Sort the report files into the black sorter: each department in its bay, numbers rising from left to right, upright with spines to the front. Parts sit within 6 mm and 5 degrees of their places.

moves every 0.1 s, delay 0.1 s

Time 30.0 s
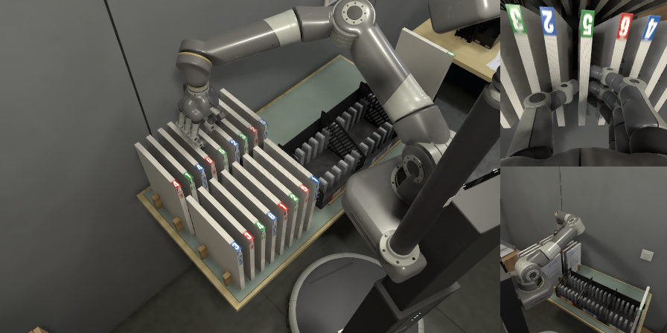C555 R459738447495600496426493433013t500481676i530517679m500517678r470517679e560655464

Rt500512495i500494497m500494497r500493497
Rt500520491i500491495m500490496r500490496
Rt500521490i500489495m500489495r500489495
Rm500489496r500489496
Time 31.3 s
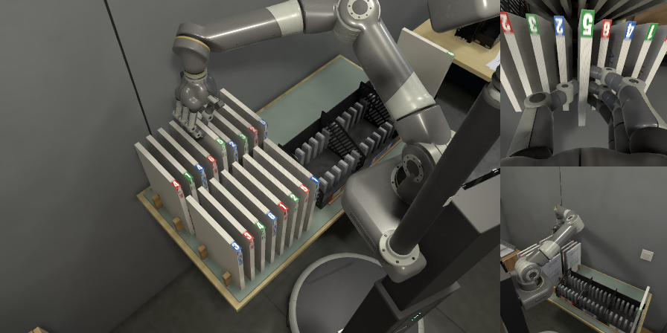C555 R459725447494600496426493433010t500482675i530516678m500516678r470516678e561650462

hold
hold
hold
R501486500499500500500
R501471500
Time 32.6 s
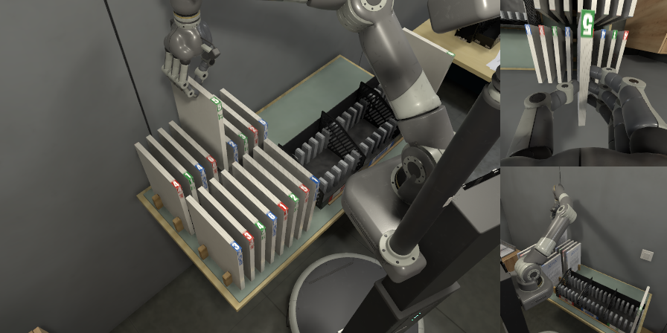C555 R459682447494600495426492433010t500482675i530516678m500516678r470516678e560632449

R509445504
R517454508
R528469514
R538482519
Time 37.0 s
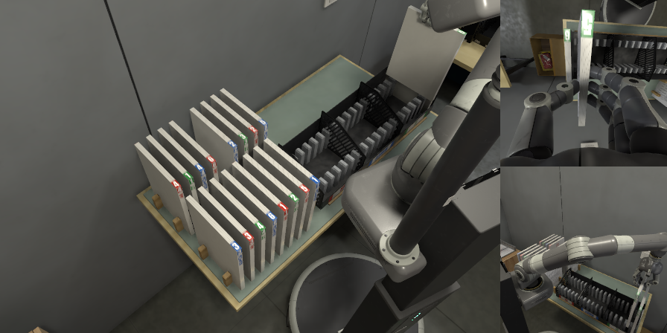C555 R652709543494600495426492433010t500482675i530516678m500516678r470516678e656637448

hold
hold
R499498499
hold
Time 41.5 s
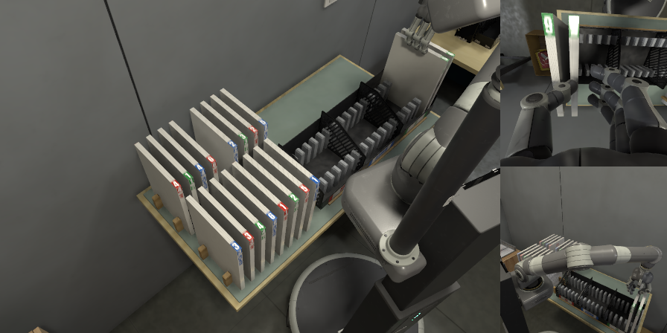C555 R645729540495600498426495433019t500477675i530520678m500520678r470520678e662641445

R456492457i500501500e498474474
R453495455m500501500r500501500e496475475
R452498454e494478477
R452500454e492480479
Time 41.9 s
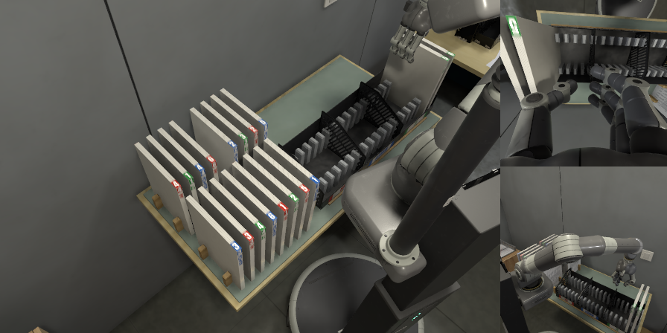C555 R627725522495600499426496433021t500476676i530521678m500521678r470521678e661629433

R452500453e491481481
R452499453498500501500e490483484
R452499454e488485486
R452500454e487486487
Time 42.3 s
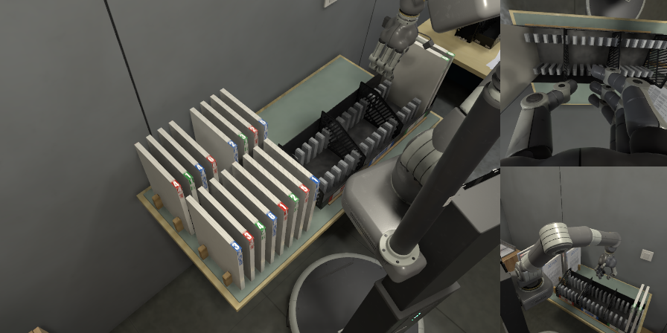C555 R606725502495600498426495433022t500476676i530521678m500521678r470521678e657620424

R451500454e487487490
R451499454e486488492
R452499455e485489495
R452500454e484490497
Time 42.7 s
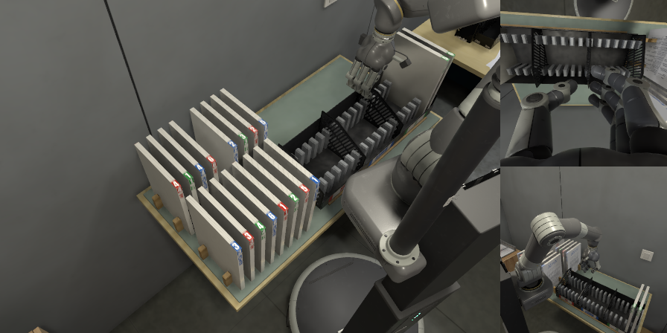C555 R585725481496600498426495433022t500476676i530521678m500521678r470521678e650613419

R451500454
R451499454
R451499455499499501500
R451499455
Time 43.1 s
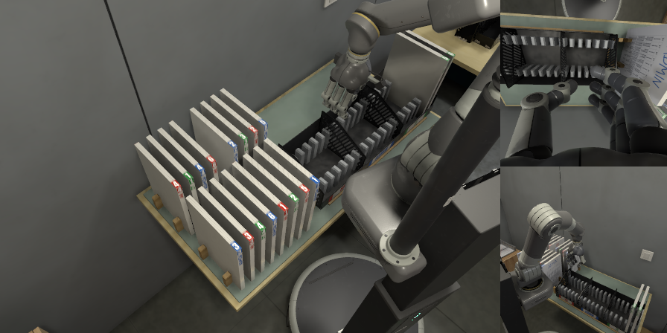C555 R564725461496600498426495433022t500476676i530521678m500521678r470521678e641608418

R451499454499500501500
R451499454e463490500
R450499454e459490496
R454499457e461491494
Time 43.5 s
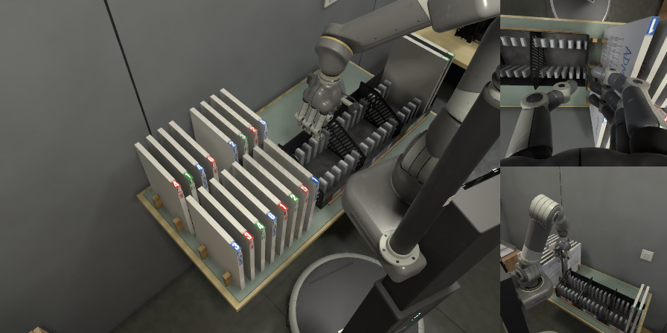C555 R544726441497600497426496433022t500476676i530521678m500521678r470521678e626603418

R461499464e466493493
R466498470498500502500e467493485
R469498473e470494482
R473499476
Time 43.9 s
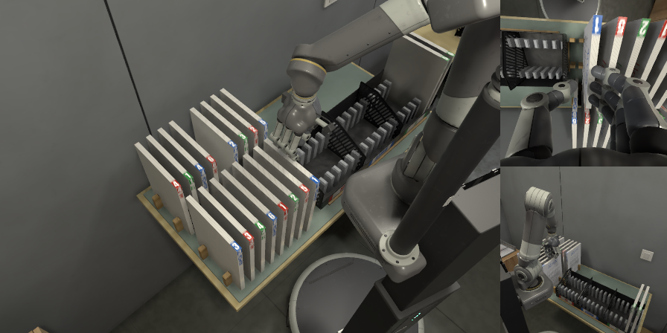C555 R527726424496600497426495433022t500476676i530521678m500521678r470521678e608599412

R476499480e482500498
R479498482e486503510
R479499481e487506518
R476500479e484508524
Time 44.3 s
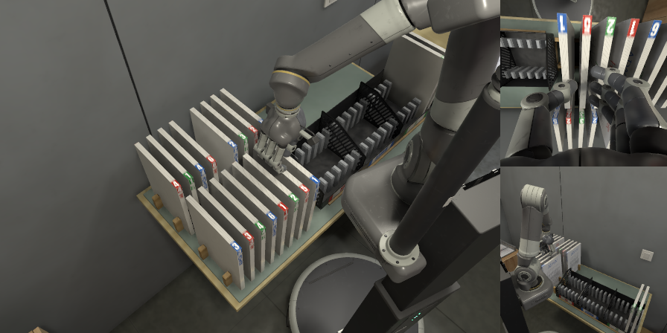C555 R517725414496600496426494433022t500476676i530521678m500521678r470521678e600598410

R474500475e480511527
R473500474e476513528
R471501473e471516528
R468504470e463522530
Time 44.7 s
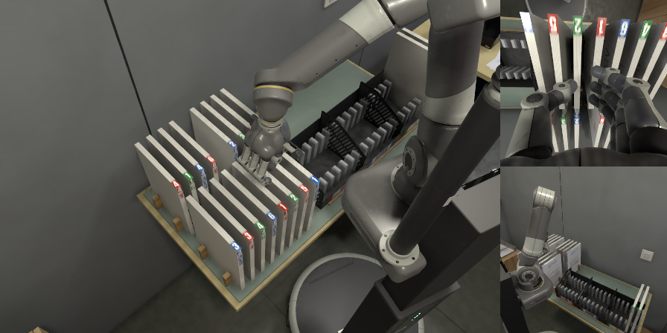C555 R506725404495600496426494433022t500476676i530521678m500521678r470521678e591603421

R466507467e457527530
R468509470e459521514
R474511475e465513499
R483509482e477508496
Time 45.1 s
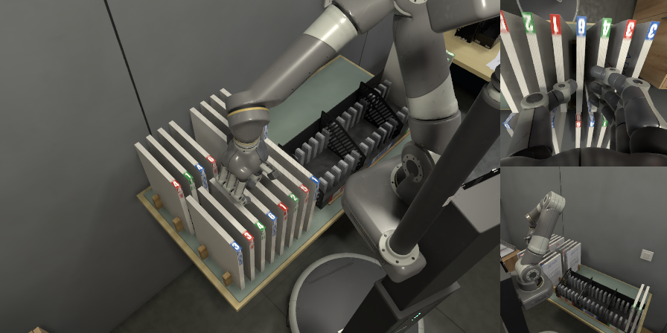C555 R491728391496600496426494433022t500476676i530521678m500521678r470521678e573613432

R491505490e488504497
R497502497
hold
hold
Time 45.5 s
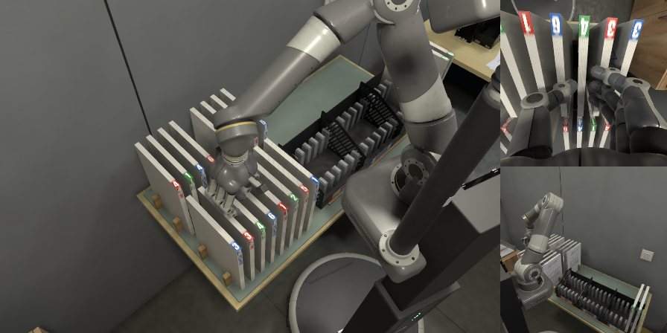C555 R486731385495600496426494433022t500476676i530521678m500521678r470521678e565615430

hold
hold
hold
R501500501
hold
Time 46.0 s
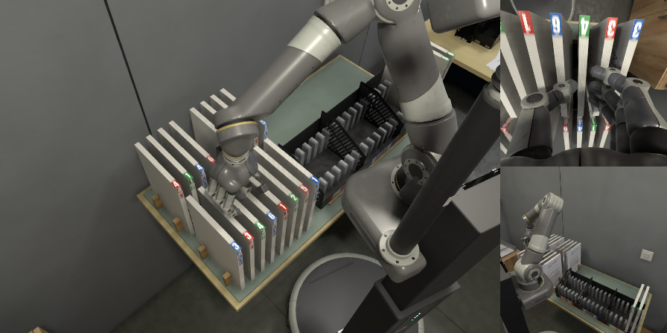C555 R486731385495600496426493433022t500476676i530521678m500521678r470521678e566615430

hold
R501505500
R501511500500500499500
R500513500
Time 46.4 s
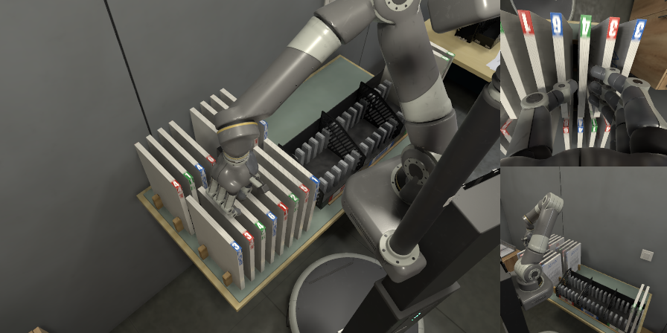C555 R487733385495600496426494433022t500476676i530521678m500521678r470521678e566615431

R500511500
R501508500500499500500
R501505501
R500503501
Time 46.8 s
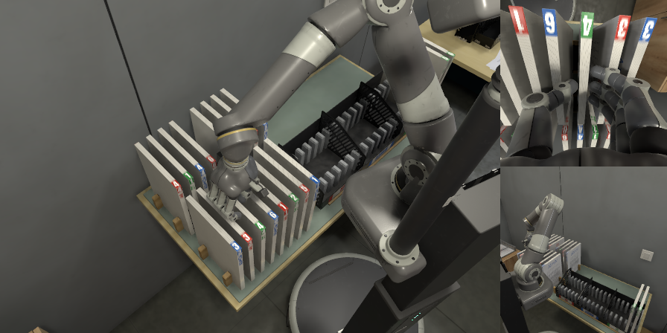C555 R487737385496600496427494432020t500477676i530521678m500521678r470521678e563617431

hold
Rt500498500
hold
Rt500503500i500496500m500496500r500496500
R501503501t500504500m500495500r500495500
R502505502i500496500
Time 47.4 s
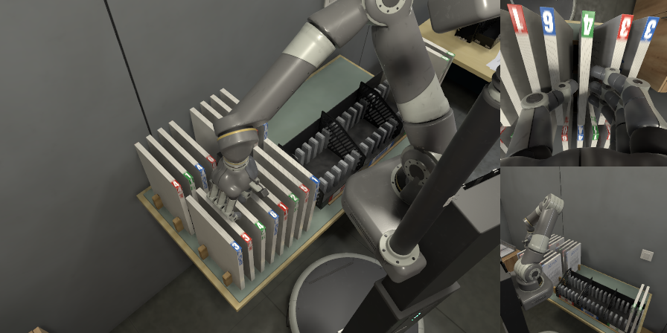C555 R487737386496600496427494432020t500477675i530521678m500521678r470520678e563617431

Rt500504500i500495500m500495500r500495500
Rt500499500m500499500r500500501
Rt500502499i500499499m500498499r500498499
Rt500511496i500495498m500494498r500494498
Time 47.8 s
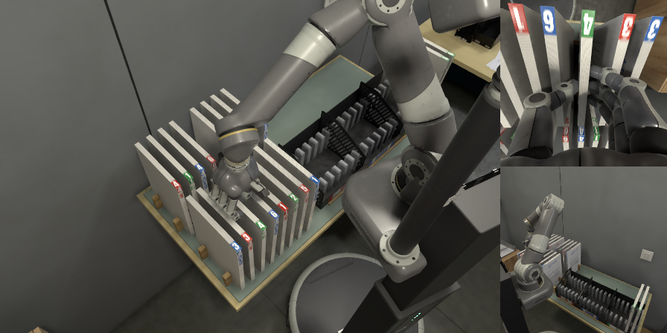C555 R487738386496600496427494432013t500481676i530517678m500517678r470517679e563618432

Rt500519492i500492496m500490496r500490495
R501502500t500520491i500490496m500489496r500489496
Rt500520491i500489496r500488495
R500500500m500489496
R500496500t500519492
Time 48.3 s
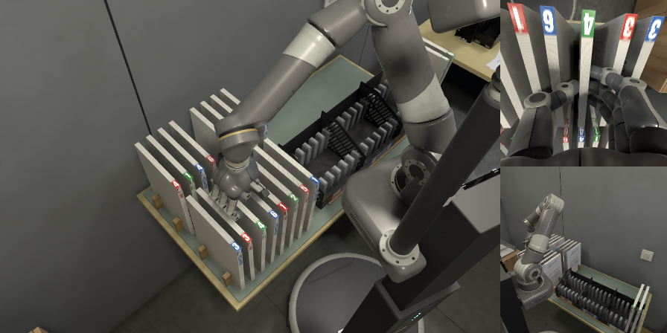C555 R487738386496600496427494432010t500483675i530516677m500516678r470516678e562618432

R500489499
R499478499
R499471499499500501500
R499472499
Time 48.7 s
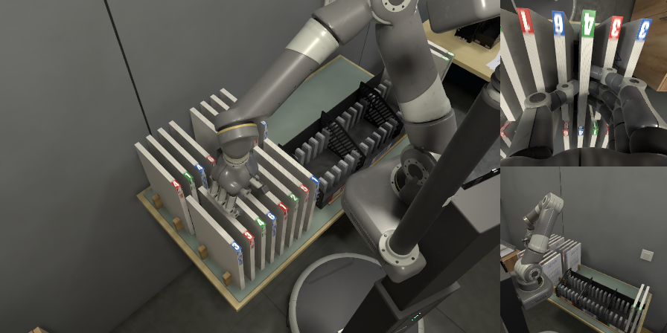C555 R487732386496600496426494432010t500483675i530516678m500516678r470516678e565616431

R500480500
R500489500
hold
R500499500
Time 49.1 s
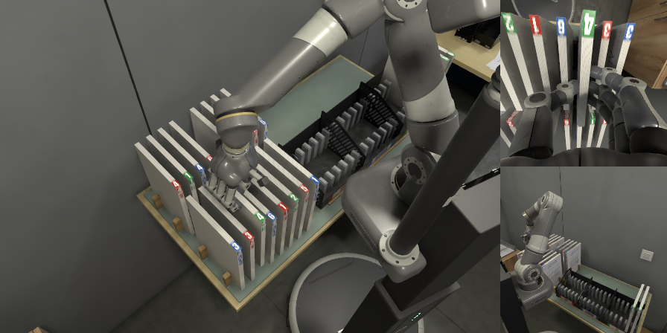C555 R487725385495600495427493433010t500483675i530516678m500516678r470516678e569613429

hold
hold
hold
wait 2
R500486500500500501500
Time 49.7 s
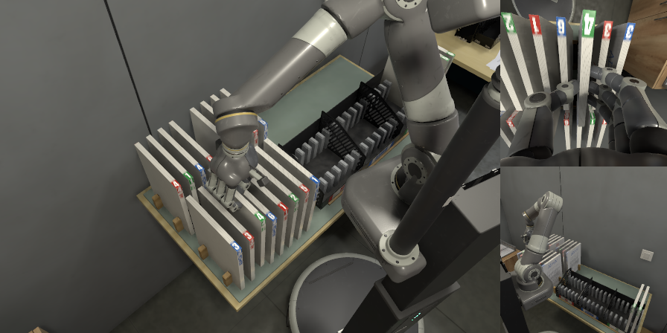C555 R487725386495600495427493433010t500483675i530516678m500516678r470516678e569613429

R500472500e514492497
R502460500500501501500e519490495
R501452500
R500444501
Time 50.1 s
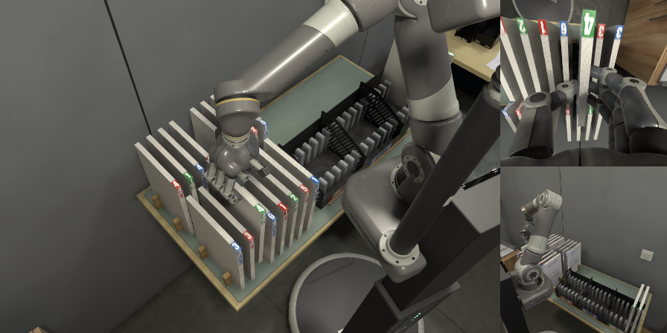C555 R487712386493600495426492433010t500483675i530516678m500516678r470516678e575610428

R500439500
R500436500
R501435500e512492487
R501435501
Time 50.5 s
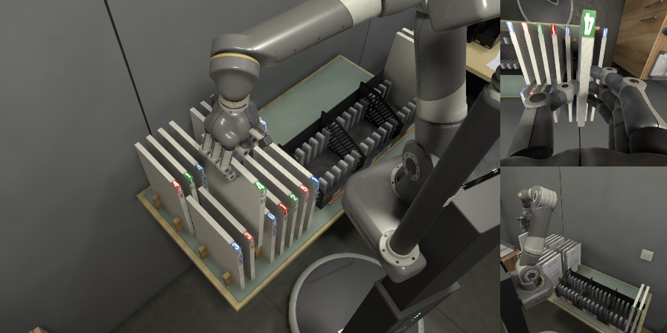C555 R487686386493600495426491433010t500483675i530517678m500516678r470516678e584604421

R502438503
R507445506500500499500
R513454511e511496494
R519468518e515500506
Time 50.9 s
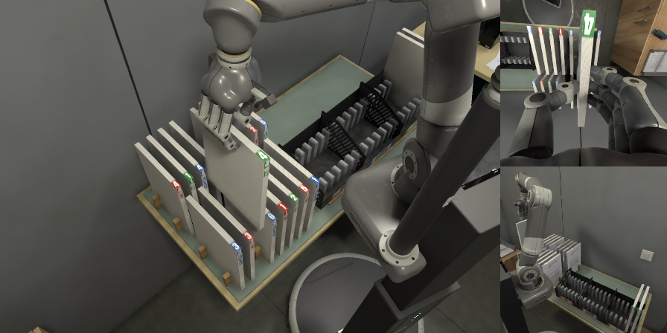C555 R489660387493600495426491433010t500483675i530517678m500516678r470516678e588601415

R523481523e520502512
R526491526
R530497528
R532501530
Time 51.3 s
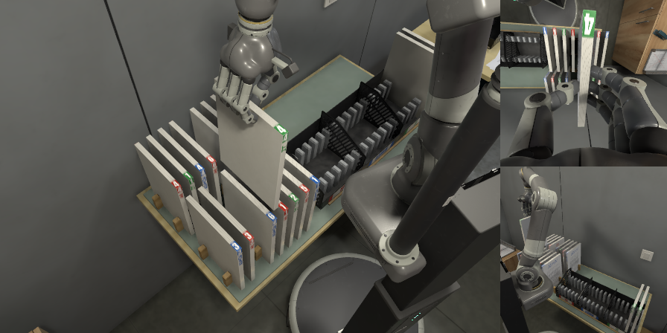C555 R499653397493600495426491433010t500483675i530517678m500516678r470516678e597602420

R537505535
R543508541
R546509544
R548510545
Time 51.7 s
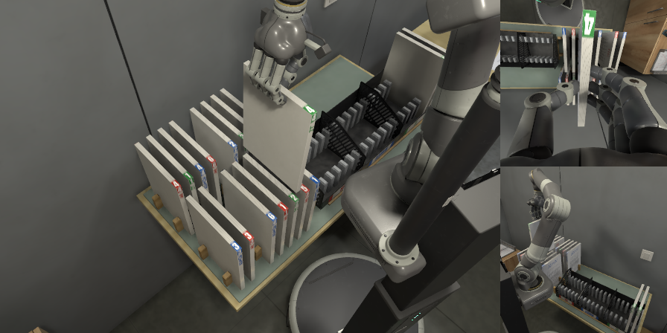C555 R515656413493600495426491433010t500483675i530517678m500516678r470516678e613607432

R547511544
R547512544
R547513544
R547514544
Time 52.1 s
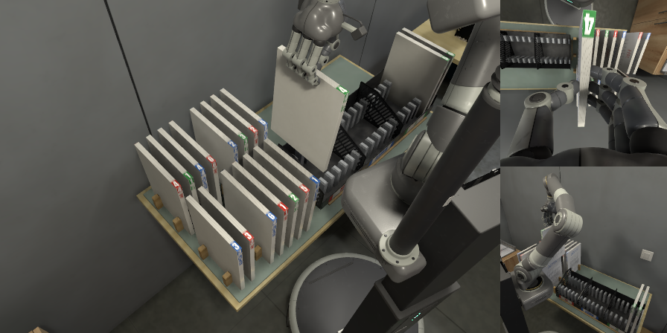C555 R536661432493600494426491433010t500483675i530517678m500516678r470516678e633617440

R546514544
R546514544
R546514544
R547514543
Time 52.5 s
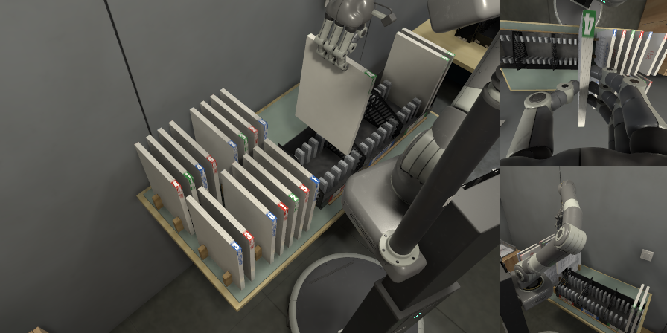C555 R556667451493600494426491433010t500483675i530517678m500516678r470516678e652626439

R547514544
R546514544
R546514544e520510488
R546514544e517510490
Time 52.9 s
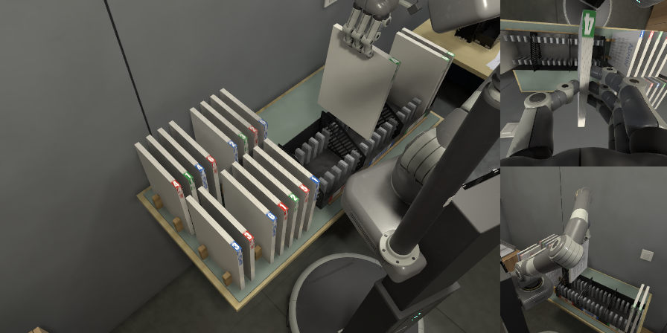C555 R576674470493600494426491433010t500483675i530517678m500516678r470516678e664632433

R547514544e513507490
R547514544e510505491
R546514544e507504495
R546515544e504504499
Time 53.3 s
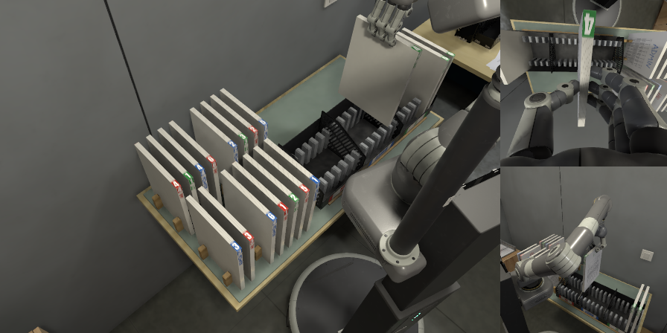C555 R596680489493600494426491433010t500483675i530517678m500516678r470516678e671636429

R547515544e503505502
R547515544e501505506
R546516543e499506510
R545518543e498508513
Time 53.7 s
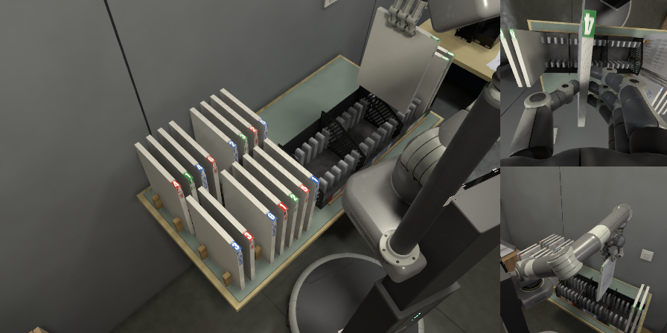C555 R616686509493600494426491433010t500483675i530517678m500516678r470516678e672638430

R544521542e498512516
R542526540e498515518
R538530536e499518518
R533530531t500518492i500488495m500488495r500489496e500519517
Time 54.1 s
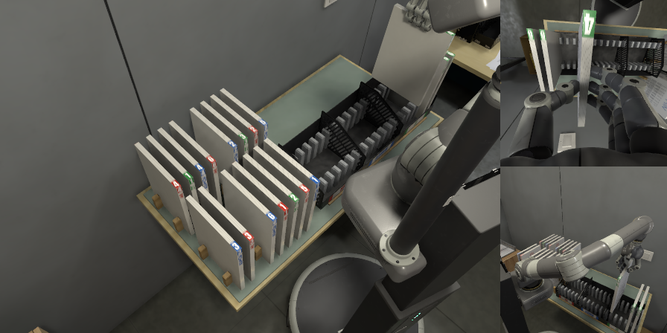C555 R635696526493600494426491433010t500483675i530517678m500516678r470516678e671643437

R526527524
R518521517
R511514511
R506507506
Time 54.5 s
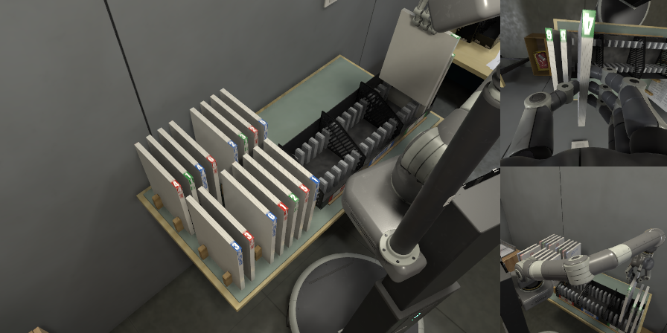C555 R645707536493600494426491433010t500483675i530516678m500516678r470516678e671650444

R502503502
hold
R500499500
hold
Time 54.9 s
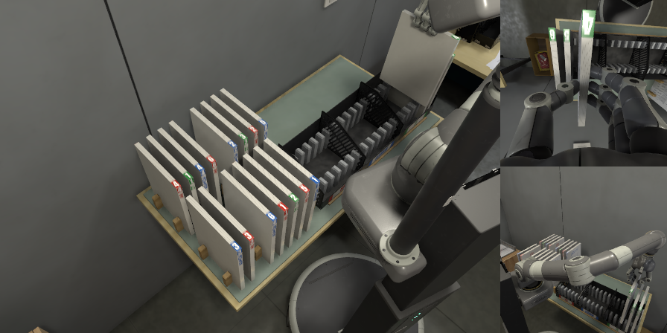C555 R646709537494600495426492433010t500483675i530516678m500516678r470516678e671651445

hold
hold
hold
R499499498
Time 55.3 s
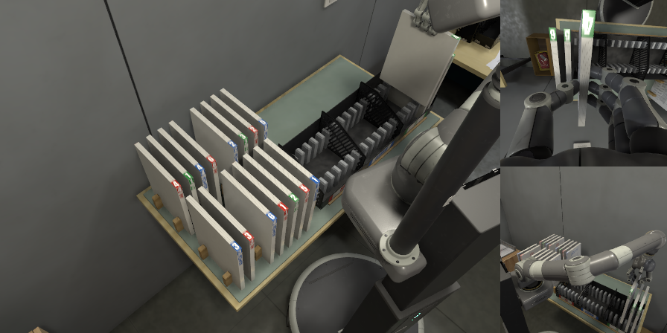C555 R646708537494600495426492433010t500483675i530516678m500516678r470516678e671651445

hold
hold
hold
R500503501
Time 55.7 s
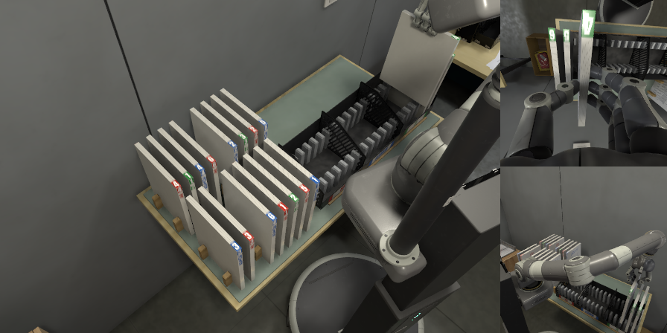C555 R646709537494600495426492433010t500483675i530516678m500516678r470516678e671651444

R499507503
R497509505
R497508506500499500500
R497508504
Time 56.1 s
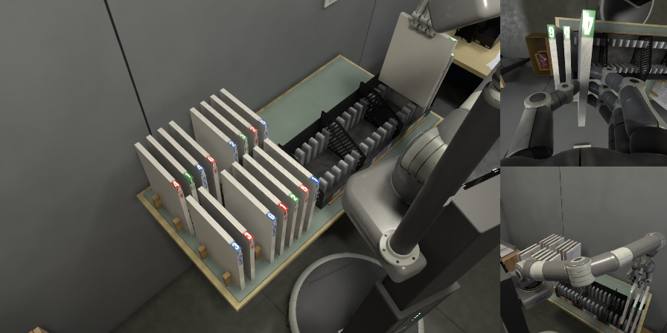C555 R645712538494600495426492433010t500483675i530516678m500516678r470516678e671653446

R498508502
R499505500
hold
hold
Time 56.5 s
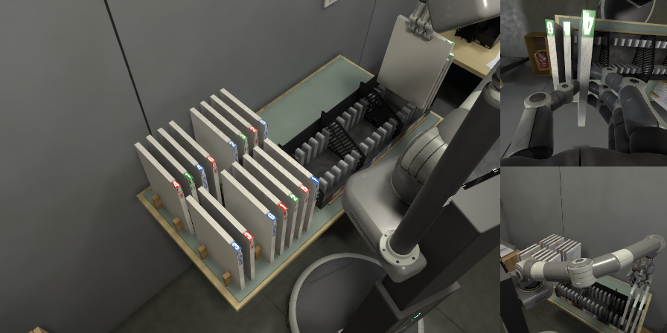C555 R644715539494600494427492432010t500483675i530516678m500516678r470516678e670655447

hold
R500507500501500501500e506509499
R500516500502500501500e510515498
R500526499e510517499
R498531498501500500500e510518498
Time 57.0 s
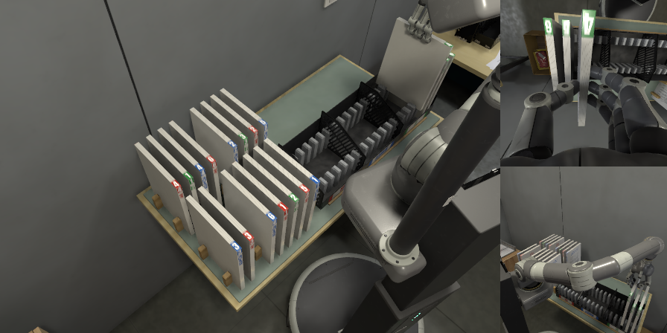C555 R644719539493600496427492432010t500483675i530516677m500516678r470516678e673658447

R496532497501500499500e509518499
R495529496502500498500
R496522496
R497514497500500499500
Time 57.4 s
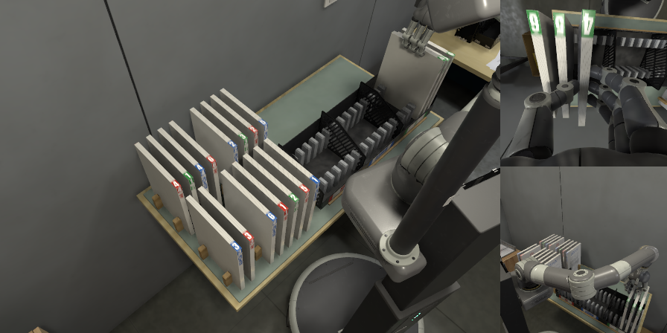C555 R643733538495600498427495432010t500483675i530516677m500516678r470516678e677665446

R499507499
R500503500
hold
R500501499
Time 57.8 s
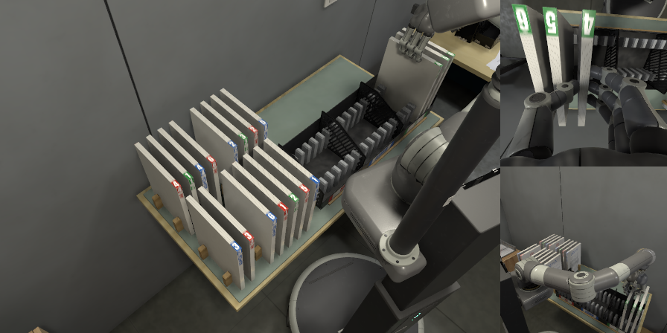C555 R643737538496600498427496432010t500483675i530516677m500516678r470516678e677667446

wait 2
R500502500t500509497i500494498m500494498r500494498
Rt500501500i500499500m500499500r500499500
Rt500498500i500502500m500502500r500502500
Rt500497500i500503500m500503500r500503500
Ri500503500m500503500r500503500
Rt500498500m500502500
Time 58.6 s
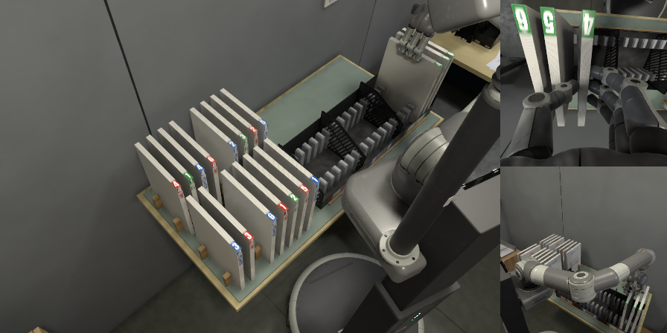C555 R643737538496600498427496432015t500480675i530518678m500518678r470518678e677667446

Rt500498500
Rt500498500
R500498500t500498500
R500492500
R497484498
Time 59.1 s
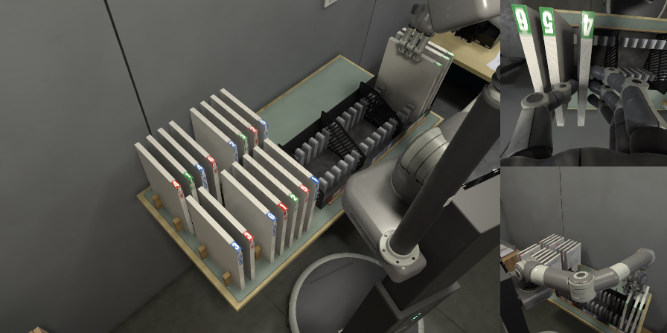C555 R643736538496600498427496432018t500478675i530520678m500520678r470520678e677667446

R491479495m500501500r500502500e498491498
R480480491i500501500e498492498
R468484486t500499501e498491498
R456488480m500501500e498493499
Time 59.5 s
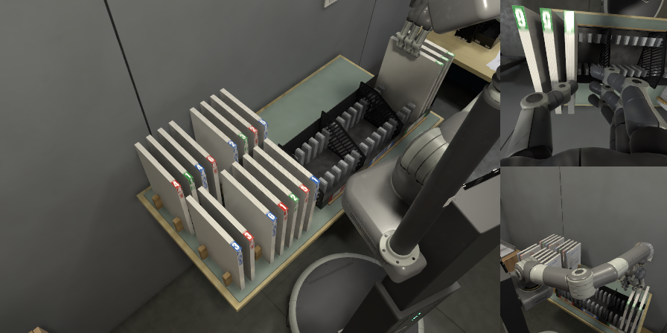C555 R636728535496600498427496432019t500478675i530520678m500520678r470521678e676663445

R448492476i500501500e497496502
R444496475e495500506
R443499475e492501510
R443500474499500501500e490502512
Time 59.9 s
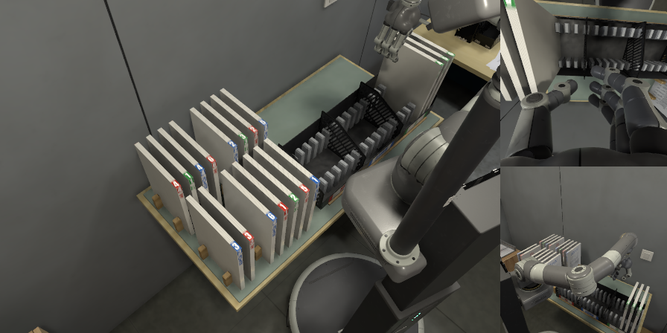C555 R614725524497600498427496432021t500477676i530521678m500521678r470521678e675661446

R443500474e488503515
R443500474e485504518
R443500474e482505520
R443500474e478505522
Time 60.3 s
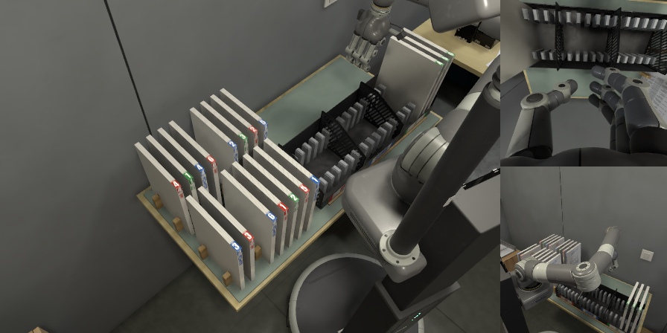C555 R589725513497600498426496432021t500477676i530521678m500521678r470521678e669662452

R443500474499500501500e474503523
R443500475e471503524
R443500475e468504524
R443500474e466504523
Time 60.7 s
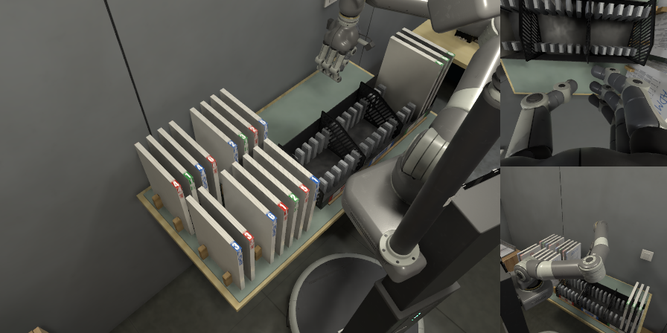C555 R563725501496600497426495433021t500477676i530521678m500521678r470521678e658663462

R444500474e461504523
R444500474e458504522
R443500474499500501500e455504520
R443500475e452503517
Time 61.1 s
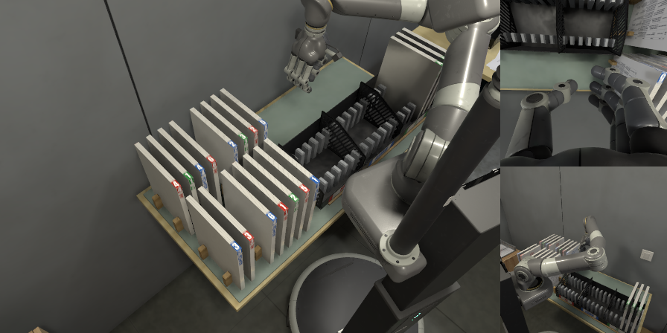C555 R538725490496600497426495433021t500477676i530521678m500521678r470522678e640664472

R443500475e450502514
R443500474e449502511
R444500474e447503508
R444500475e446504505
